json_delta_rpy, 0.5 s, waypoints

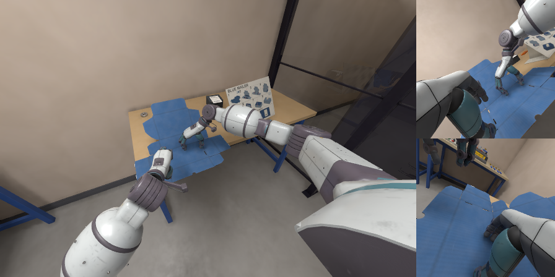R 739 -222 22, 0 1 -100, 34 94 1, 74, tips 21 10 153, 30 105 155, 6 104 154. L 570 -52 125, 44 -13 -89, -85 26 -46, 57, tips 21 -20 153, 30 -95 154, 6 -100 154. Base. Head -25 42. Camera 116 -35 665, 68 -31 -67, -42 -91 0

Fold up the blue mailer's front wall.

{"right": {"position": {"x": -1.3, "y": -1.5, "z": -19.1}, "rotation": {"roll": -0.5, "pitch": 0.0, "yaw": -0.1}, "grip": 0.63, "thumb": {"thumb_x": 0.2, "thumb_y": 1.7, "thumb_z": 0.8}, "index": {"index_x": 0.3, "index_y": 0.3, "index_z": 0.1}, "middle": {"middle_x": -0.3, "middle_y": 3.3, "middle_z": 0.9}}, "left": {"position": {"x": -11.7, "y": -38.8, "z": -55.1}, "rotation": {"roll": -0.8, "pitch": -2.6, "yaw": 2.6}, "grip": 0.52, "thumb": {"thumb_x": 0.0, "thumb_y": 3.8, "thumb_z": 0.3}, "index": {"index_x": 0.0, "index_y": -3.5, "index_z": 0.4}, "middle": {"middle_x": 0.0, "middle_y": 1.0, "middle_z": 0.0}}, "base": {"forward": -0.1, "left": 0.1, "turn_left": 0.0}}
